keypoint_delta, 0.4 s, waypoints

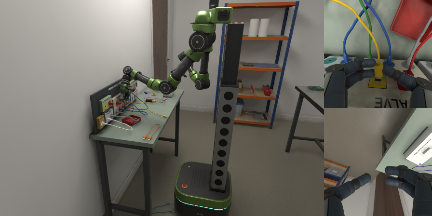R 256 492 2068, -2 95 30, -96 7 -29, 26, tips 0 -22 130, 12 21 131, -12 21 131. L -296 567 1535, -9 99 9, -32 6 -95, 11, tips 0 16 129, 12 -12 130, -12 -12 130. Base. Camera 1544, 0 37 93, 100 0 0

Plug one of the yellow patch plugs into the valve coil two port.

R500500500t500501499i500500500m500501500 L491500503505500512499500492t500493497i500507496m500507496 B500500500
